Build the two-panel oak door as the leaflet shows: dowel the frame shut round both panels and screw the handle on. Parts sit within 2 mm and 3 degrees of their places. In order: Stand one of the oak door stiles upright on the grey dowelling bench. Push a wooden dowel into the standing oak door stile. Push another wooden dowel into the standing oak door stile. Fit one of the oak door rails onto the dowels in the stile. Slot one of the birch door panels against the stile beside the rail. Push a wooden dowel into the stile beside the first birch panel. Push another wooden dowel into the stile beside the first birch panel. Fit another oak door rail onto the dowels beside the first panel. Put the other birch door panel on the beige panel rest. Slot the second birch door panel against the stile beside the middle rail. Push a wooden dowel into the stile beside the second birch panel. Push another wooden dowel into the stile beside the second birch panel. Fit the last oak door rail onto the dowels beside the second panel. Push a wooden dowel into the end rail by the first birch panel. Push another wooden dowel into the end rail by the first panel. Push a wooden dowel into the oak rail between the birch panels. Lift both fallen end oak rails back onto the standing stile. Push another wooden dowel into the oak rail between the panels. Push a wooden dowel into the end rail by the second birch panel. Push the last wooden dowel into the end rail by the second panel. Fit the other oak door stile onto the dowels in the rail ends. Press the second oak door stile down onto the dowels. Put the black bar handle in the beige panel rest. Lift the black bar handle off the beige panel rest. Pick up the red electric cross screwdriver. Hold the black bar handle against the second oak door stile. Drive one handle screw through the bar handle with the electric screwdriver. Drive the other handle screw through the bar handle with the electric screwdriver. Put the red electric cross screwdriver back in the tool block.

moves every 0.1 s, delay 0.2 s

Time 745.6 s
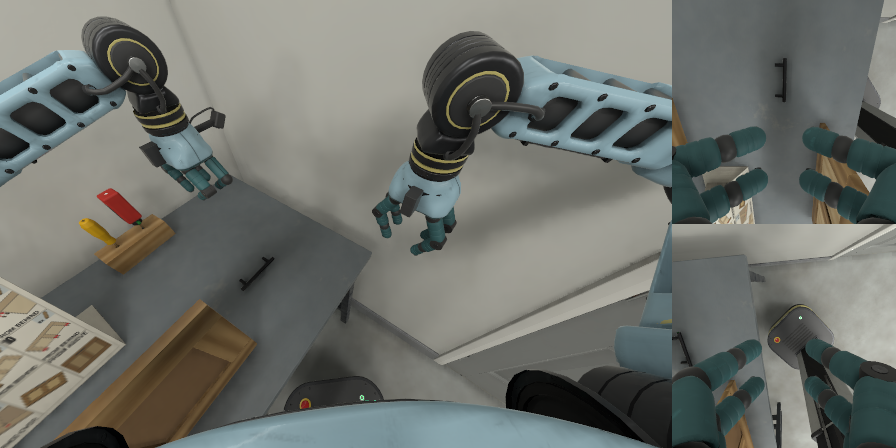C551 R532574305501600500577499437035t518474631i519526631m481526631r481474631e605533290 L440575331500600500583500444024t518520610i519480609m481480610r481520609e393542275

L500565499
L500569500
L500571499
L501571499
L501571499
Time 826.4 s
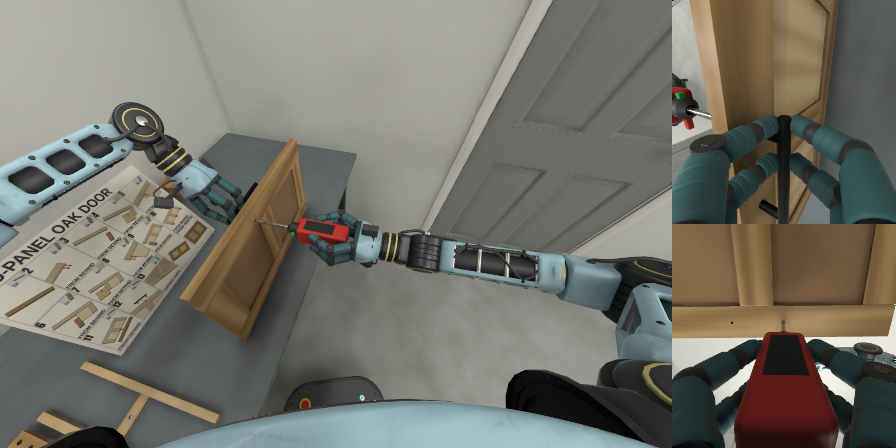C551 R494597322403501525475500403034t518475631i519526630m481525631r481474631e614575276 L444597336549586487416550521004t519510630i519489630m481490630r481511630e389551271

hold
hold
hold
hold
hold
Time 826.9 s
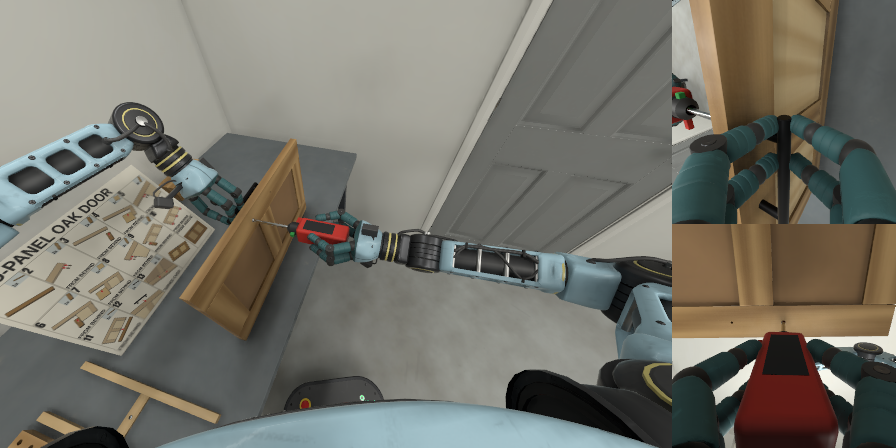C551 R494597322403501525475500403034t518475631i519526630m481525631r481474631e614575276 L444597336549586487416550521004t519510630i519489630m481490630r481511630e389551271

hold
hold
hold
R497499498
hold
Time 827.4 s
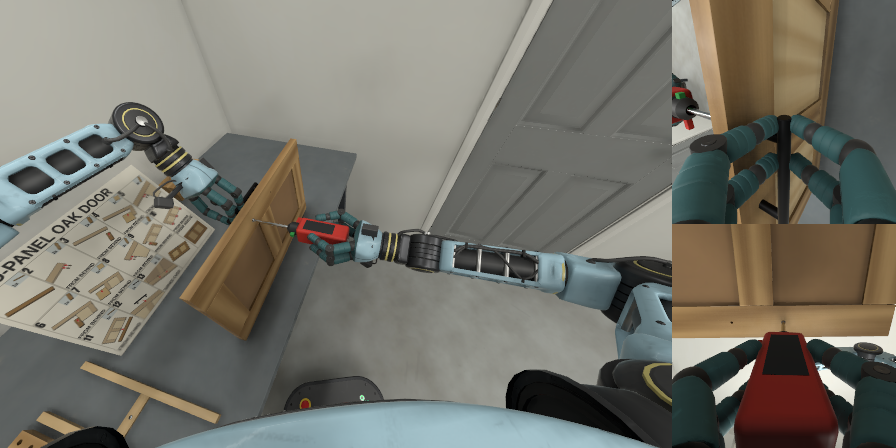C551 R494597322403501525475500403034t518475631i519526630m481525631r481474631e614575276 L444597336549586487416550521004t519510630i519489630m481490630r481511630e389551271

Lt499475486m500537473r500461467
R497498499
hold
hold
Rr501543474
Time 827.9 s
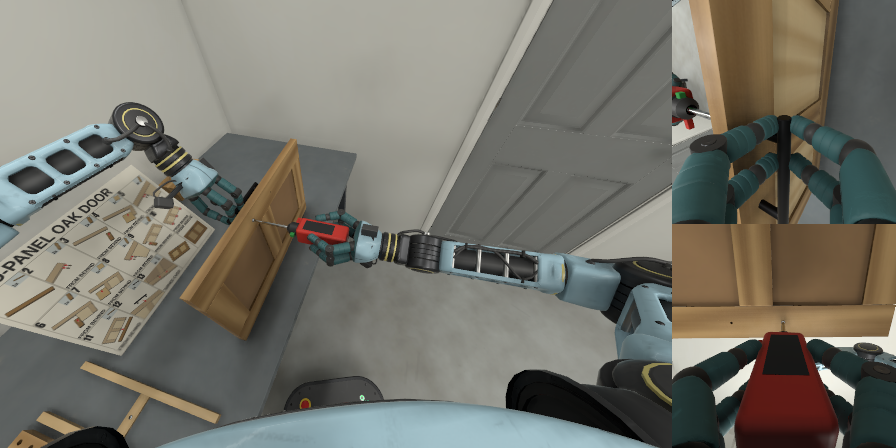C551 R493597322403501525475500403034t518475631i519526630m481525631r481474631e614576276 L444597336549586487416550521004t518511630i519489630m481489630r481510630e389551271

Ri501457474m501460480r501543474
hold
hold
hold
hold
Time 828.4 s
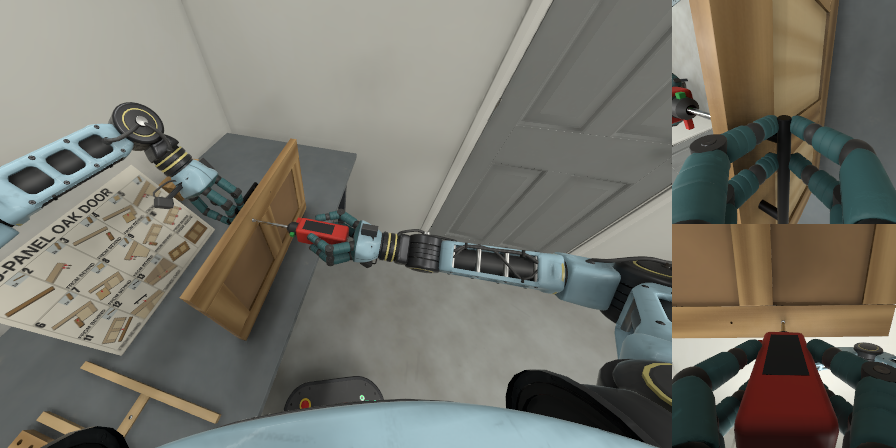C551 R493597322403501525475500403034t518475631i519526630m481525631r481474630e614576276 L444597336549586487416550521005t518511630i519489630m481489630r481510630e389551271

hold
hold
hold
hold
hold
